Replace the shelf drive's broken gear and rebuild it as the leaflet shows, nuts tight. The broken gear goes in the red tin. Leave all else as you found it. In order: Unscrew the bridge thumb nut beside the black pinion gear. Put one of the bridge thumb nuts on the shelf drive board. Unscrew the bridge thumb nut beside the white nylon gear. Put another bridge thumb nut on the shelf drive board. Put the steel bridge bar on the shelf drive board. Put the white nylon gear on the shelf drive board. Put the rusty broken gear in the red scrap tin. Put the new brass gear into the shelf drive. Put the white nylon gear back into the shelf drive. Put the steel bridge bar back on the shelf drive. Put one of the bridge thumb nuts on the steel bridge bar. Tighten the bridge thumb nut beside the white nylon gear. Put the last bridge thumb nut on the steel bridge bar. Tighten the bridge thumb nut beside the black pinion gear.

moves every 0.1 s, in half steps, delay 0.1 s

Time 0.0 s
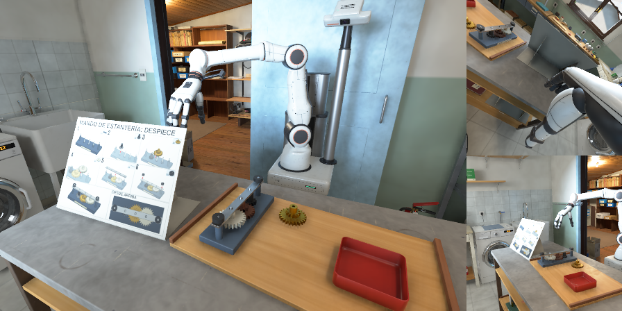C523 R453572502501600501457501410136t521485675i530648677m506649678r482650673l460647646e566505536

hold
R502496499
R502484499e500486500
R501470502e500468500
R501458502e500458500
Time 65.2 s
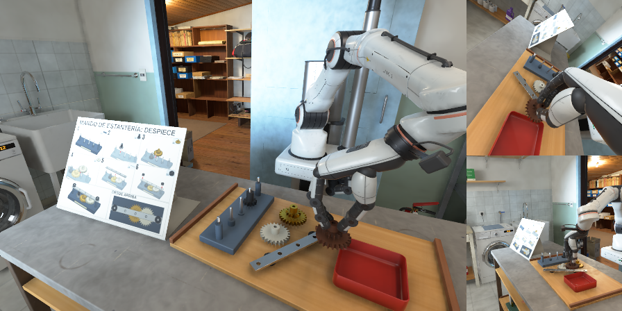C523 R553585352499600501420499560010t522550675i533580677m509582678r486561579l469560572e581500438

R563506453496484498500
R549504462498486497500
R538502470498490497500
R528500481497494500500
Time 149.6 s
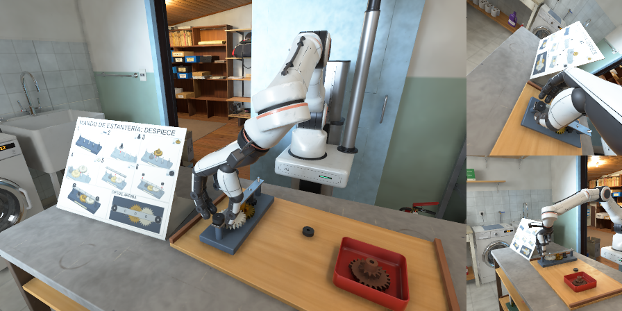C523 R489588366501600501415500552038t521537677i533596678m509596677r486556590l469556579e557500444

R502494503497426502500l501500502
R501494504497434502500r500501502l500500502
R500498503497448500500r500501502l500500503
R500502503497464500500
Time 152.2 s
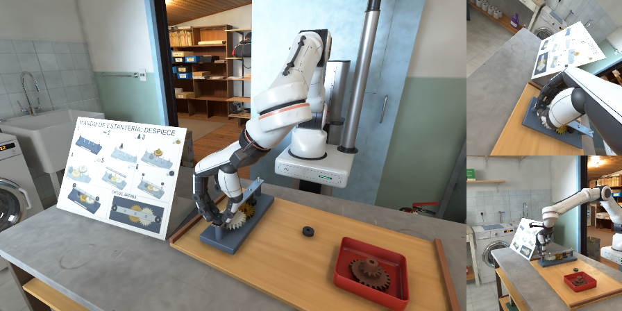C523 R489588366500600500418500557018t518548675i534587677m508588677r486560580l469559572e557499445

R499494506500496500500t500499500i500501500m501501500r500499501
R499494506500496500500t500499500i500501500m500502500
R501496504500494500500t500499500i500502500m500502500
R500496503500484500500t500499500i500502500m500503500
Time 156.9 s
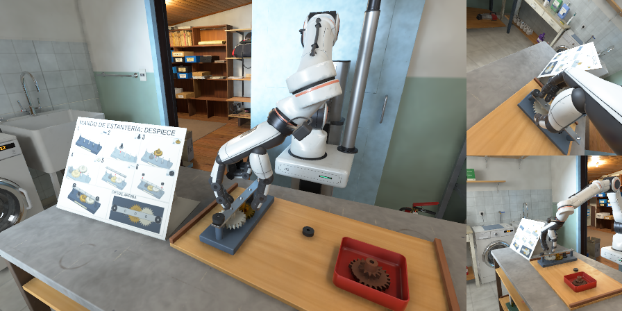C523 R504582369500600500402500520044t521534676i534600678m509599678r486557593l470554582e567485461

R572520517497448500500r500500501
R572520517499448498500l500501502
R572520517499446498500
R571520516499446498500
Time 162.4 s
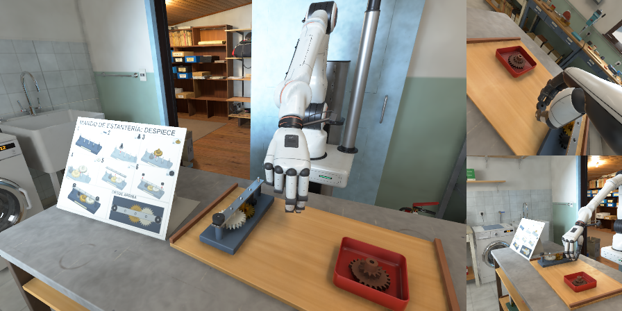C523 R537594387500600500482500402021t522545676i533587677m509587678r485561579l469560572e578473498

R476480531500460500500
R473476537502454499500
R471474541502448499500
R466472544502444499500
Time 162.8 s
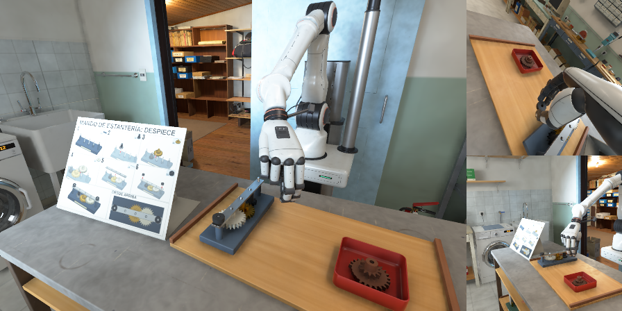C523 R533589393499600499511499401021t522545676i533587677m509587678r485561579l469560572e577473498

R464472548503442500500
R464474548504440499500
R466474547504442499500
R466474544504444499500
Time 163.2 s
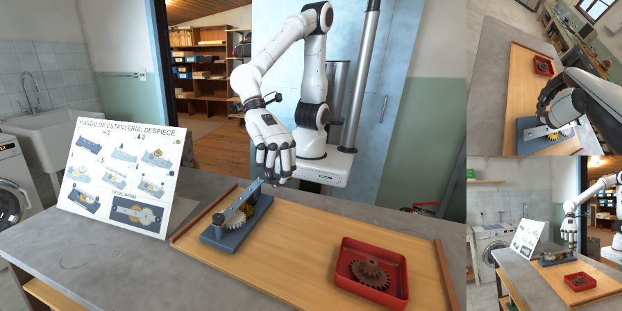C523 R526583403499600498552499415021t522545676i533587677m509587678r485561579l469560572e572474494

R471478541506450498500
R474482535506456498500
R478488530507464499500
R483494526506472501500
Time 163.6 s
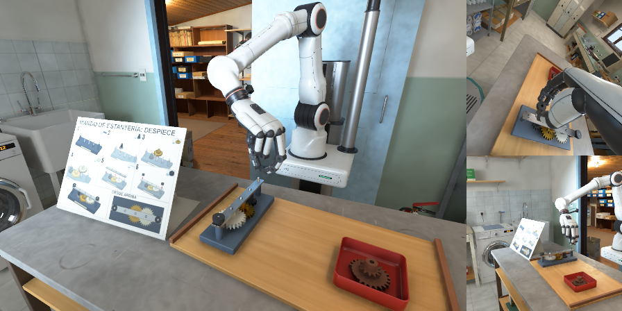C523 R519577411500600497580499440021t522545676i533587677m509587678r485561579l469560572e564475489

R489510519504480499500
R494528512504490499500
R497536505504496499500
R500528503
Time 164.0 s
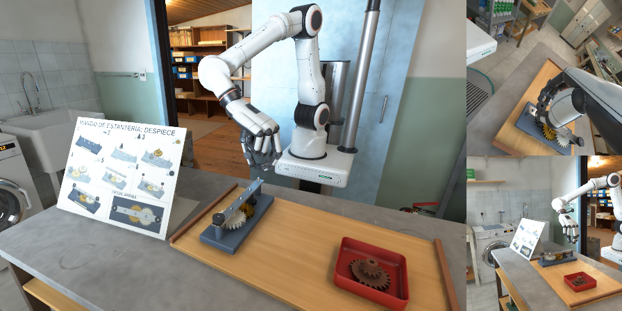C523 R517578415500600498588499453021t522545676i533587677m509587678r485561579l469560572e560477486

R501516502
hold
R502500503t499511497m500493497
hold
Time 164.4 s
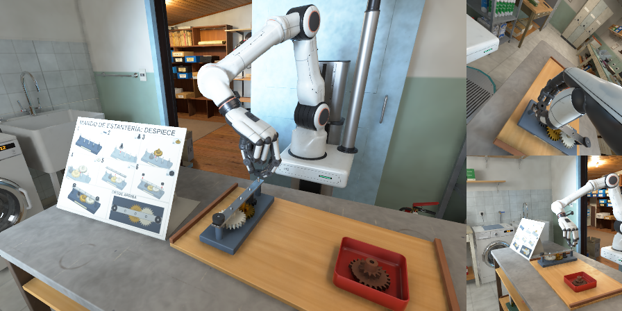C523 R517583415501600500589499454021t522545676i533587677m509587678r485561579l469560572e558478485

hold
hold
R500502503
R498504504
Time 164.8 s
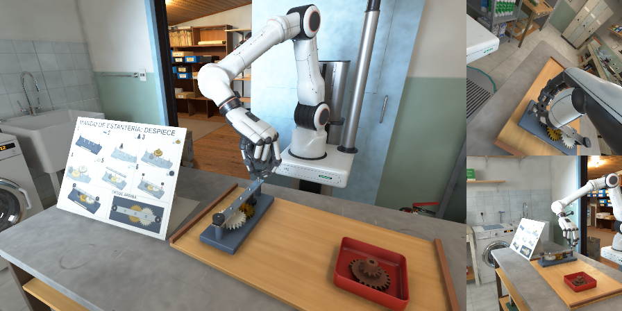C523 R517584415500600500589500454021t521545676i533587677m509587678r485561579l469560572e558478485

R500506503
R501506502
R501508502
R501506502
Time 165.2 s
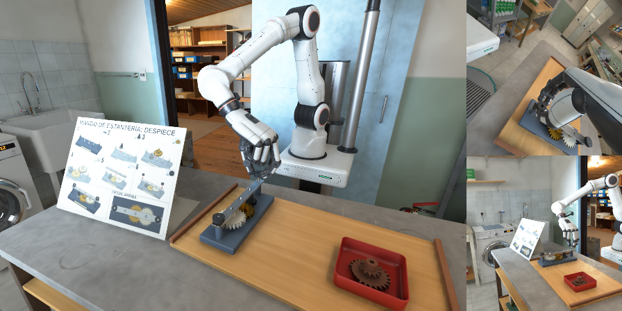C523 R516585416500600500589500454021t521545676i533587677m509587678r485561579l469560572e558478485

hold
hold
hold
R498502501t501514496i500494498m499491496
R498506501t501515496m499490496
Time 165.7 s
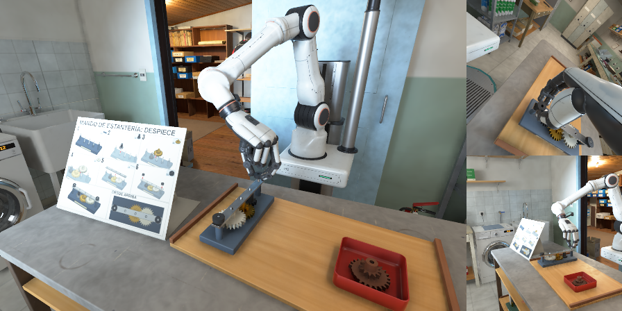C523 R517586416500600500589500454021t521545676i533587677m509587678r485561579l469560572e558478484

R501506502t501516496i499494499
R501504502
R500502503498504501500
R500500503498512501500
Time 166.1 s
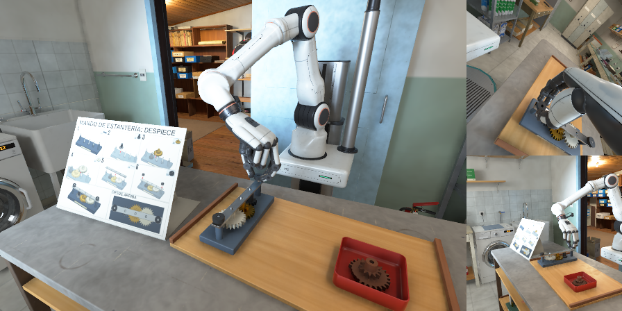C523 R516587416500600500589500454020t521545676i534586678m509587678r485561579l469560572e557478484

R500498503500522500500
R500498503500534500500
R500498503500556500500
R501498502500576500500
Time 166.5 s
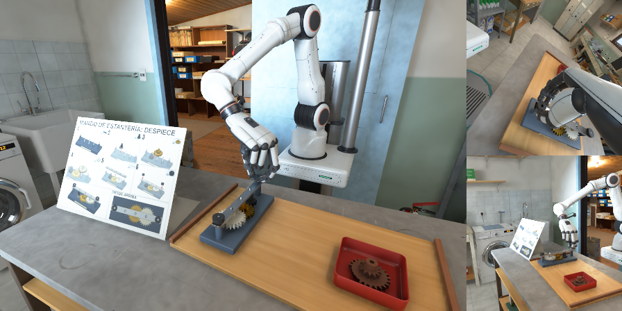C523 R517588416500600500580500440020t521545676i533587678m509587678r485561579l469560572e560477487

R502498503498582501500
R501498504497580502500
R501498504497566502500
R500498503500544503500
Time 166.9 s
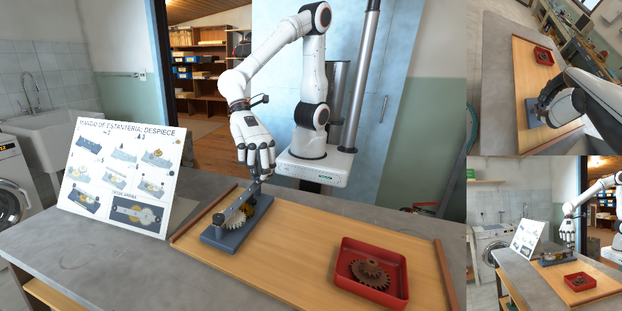C523 R517588416501600501540500409020t521545676i533587678m509587678r485561579l469560572e573473498

R500498503500522503500
hold
hold
Rt501511497i499495498m500492497
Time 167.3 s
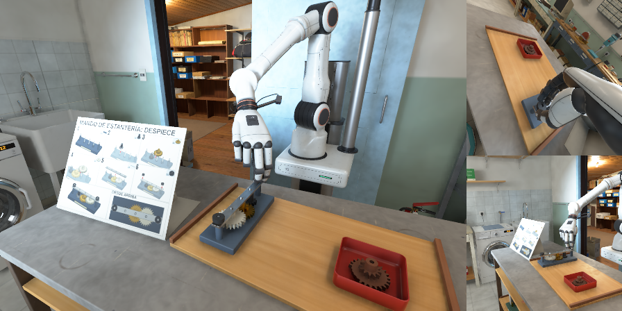C523 R517588416500600500513500401020t521546676i534587678m509588678r485561579l469560572e579473502

R500500503500496500500t500504499i500498499m500497499
R500500503500492500500t500499500i500501500m500501500
R498498501500490500500t500499500i500501500m500501500
R498498501500482500500t500498500i500502500m500502500
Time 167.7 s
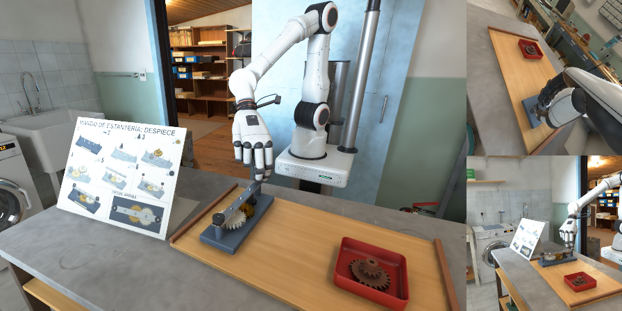C523 R517588416500600500516500401022t521545676i534588678m509589678r485561579l469560572e579473501

R500498500500468500500t500498500i500502500m500502500
R500498500500448500500t500494500i500505500m500506500r500499502l500499502
R500498500500428500500t500492500i500508500m500508500l500500504
R498498501502420499500r500497508l500498505
